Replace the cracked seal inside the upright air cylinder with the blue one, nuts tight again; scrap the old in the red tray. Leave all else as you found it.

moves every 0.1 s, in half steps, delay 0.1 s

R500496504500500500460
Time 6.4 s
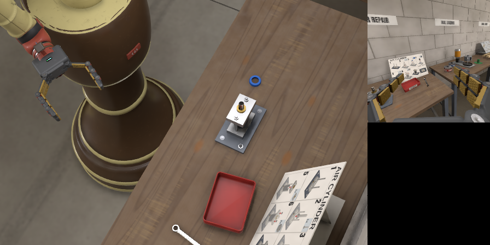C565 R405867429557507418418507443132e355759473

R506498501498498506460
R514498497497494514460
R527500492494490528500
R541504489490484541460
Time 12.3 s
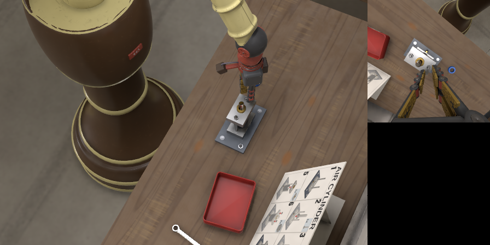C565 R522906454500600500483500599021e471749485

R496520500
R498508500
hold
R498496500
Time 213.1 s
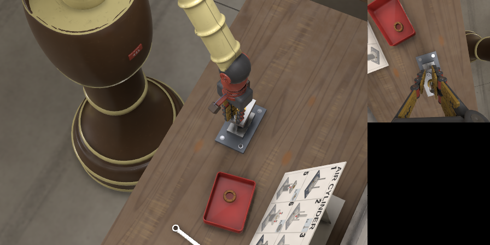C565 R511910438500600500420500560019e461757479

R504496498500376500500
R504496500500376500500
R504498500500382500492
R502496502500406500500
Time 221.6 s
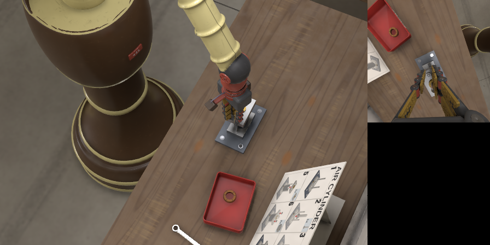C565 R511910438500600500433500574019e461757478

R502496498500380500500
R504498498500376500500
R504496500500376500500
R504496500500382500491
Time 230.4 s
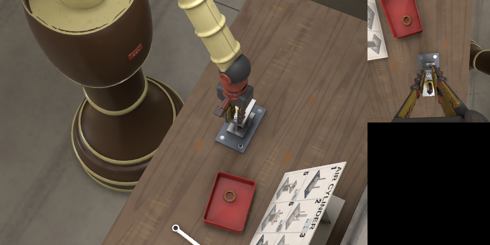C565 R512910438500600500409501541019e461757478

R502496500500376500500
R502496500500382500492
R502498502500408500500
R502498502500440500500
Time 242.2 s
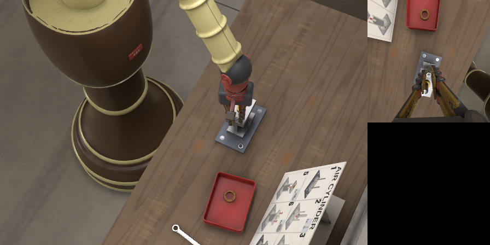C565 R512911438500600500404500527013e462757478

R492496503500594500505
R494496503500560500500
R496496502500516500500
R496496500500478500500
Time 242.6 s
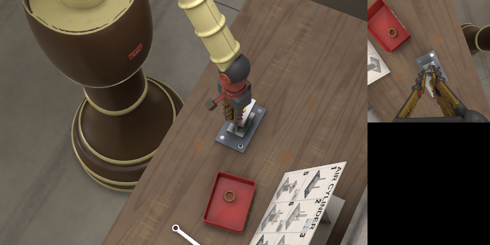C565 R511911438500600499442501581013e461757478

R500496498500432500500
R502496496502396500500
R504498496500378500500
R504498498500376500500
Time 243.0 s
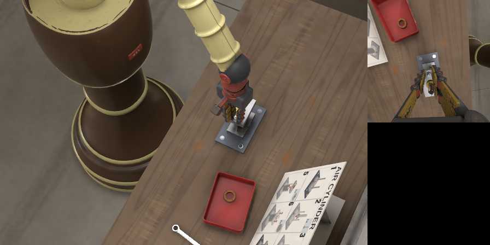C565 R512911438500600500409500541019e462757478

R504498500500376500500
R504496500500382500492
R502496502500408500500
R500496502500440500500
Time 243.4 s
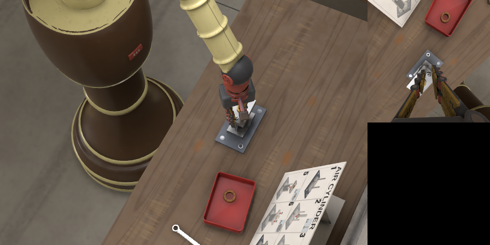C565 R513911438500600500409500458019e462758478

R498496500500482500500
R496496498500522500500
R494496498500568498500
R492496497498604498500
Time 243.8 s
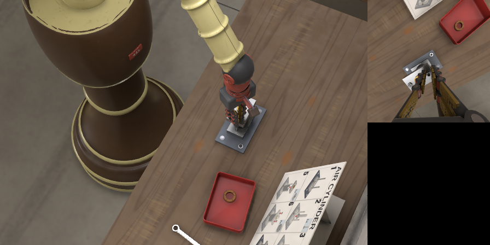C565 R513911438500600500414500449014e462758478

R492496497498622500497
R490496499500624500497
R490496499500624500500
R490496501500620500506
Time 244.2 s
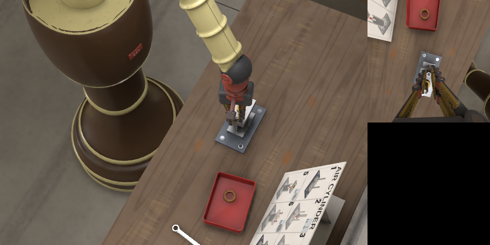C565 R512911438500600500404500527013e462758478

R492496501500594500500
R492496501500560500500
R494496499500518500500
R496496500500478500500
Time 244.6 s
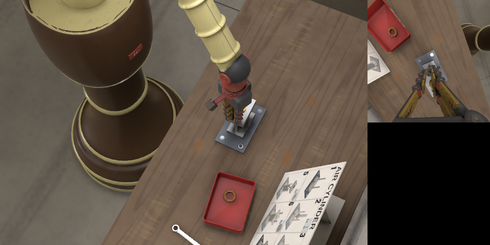C565 R511911438500600500441500581014e461757478

R498496498500432500500
R502496498500396500500
R504498498500380500500
R504498500500376500500
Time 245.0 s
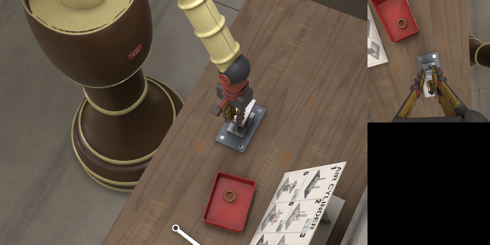C565 R511911438501600500414501551019e461757478

R502498500500376500500
R502496500500380500488
R502496500500406500500
R502496500500438500500
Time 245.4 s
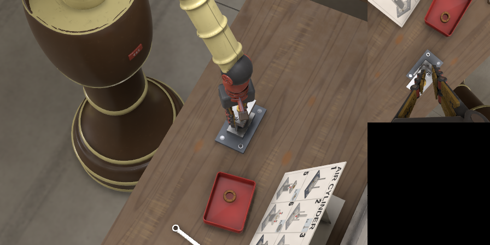C565 R513911438500600500406500466019e462758478

R500496502500470500500
hold
hold
hold
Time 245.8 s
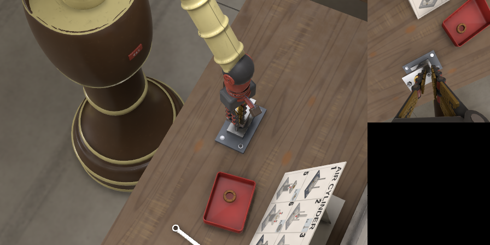C565 R513911438500600500420500440014e462758478

hold
R496496500500512500500
R496496500500526500500
R494496499500542500500
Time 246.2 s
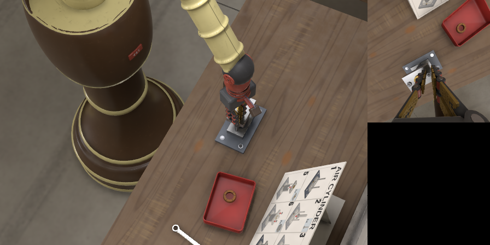C565 R513911438500600500418500443014e462758478

R494496499500554498500
R494496499500558500500
R494496499500560500500
R494496499500560500500
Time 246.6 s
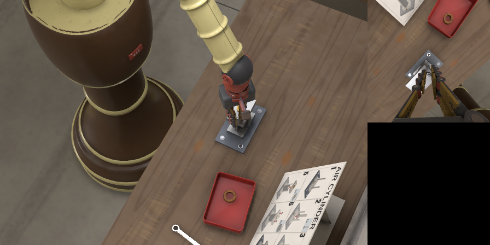C565 R513911438500600500403500475013e462758478

R494496499500560500500
R494496501500560500500
R494496501500560500500
R494496501500560500500
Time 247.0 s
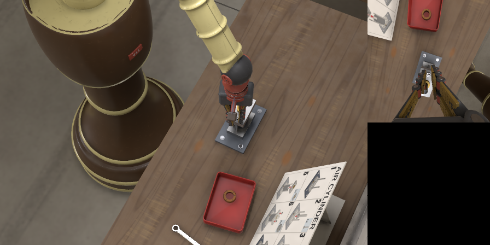C565 R512911438500600500402500518013e462758478

R494496501500558500500
R494496501500546500500
R494496501500532500500
R494496501500522500500
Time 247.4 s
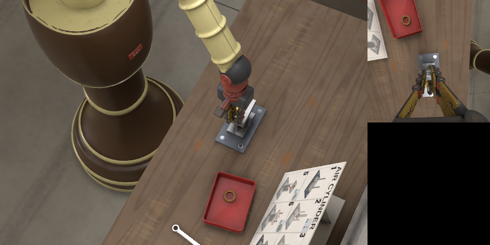C565 R511911438500600500416500554013e462757478

R494496499500518500500
R494496499500518500500
R494496499500522500500
R492496501500536500500
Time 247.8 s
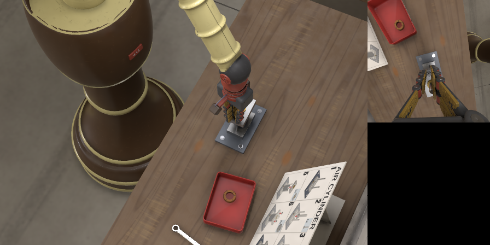C565 R511911438501600500426500567012e461757478

R492496501500546500515
R494496501500534500507
hold
R494496499500504502500
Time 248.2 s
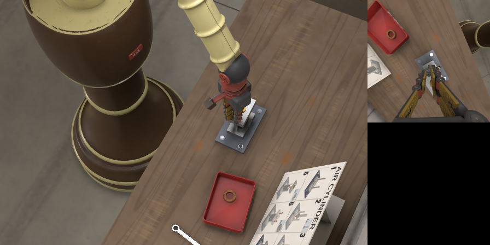C565 R511911438501600500445501583012e461757478

hold
hold
R498496500500498500500
R498496500500486500500
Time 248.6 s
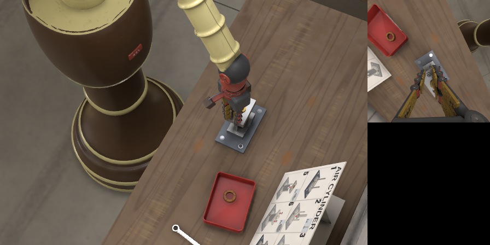C565 R511911438500600500446500584019e461757478

R498496500500466500500
R500498498500430500500
R502496496500396500500
R502496496502380500500
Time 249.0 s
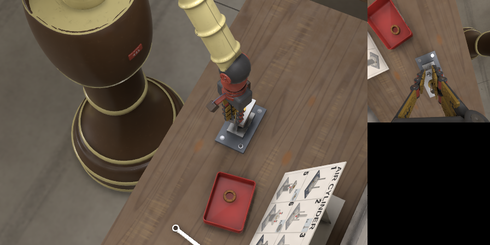C565 R511911438500600499426500567019e461757478

R502496498502376500500
R504498500500376500500
R504496500500382498488
R502496502500408498500
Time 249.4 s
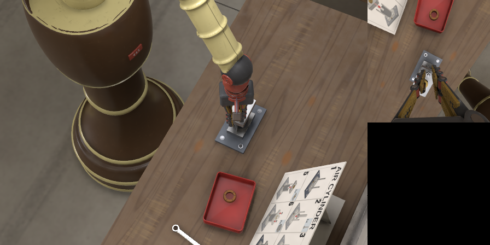C565 R512911438500600500401500486019e462758478

R500496500500440500500
R498496500500480500500
R498496500500514500500
R496496500500540500500
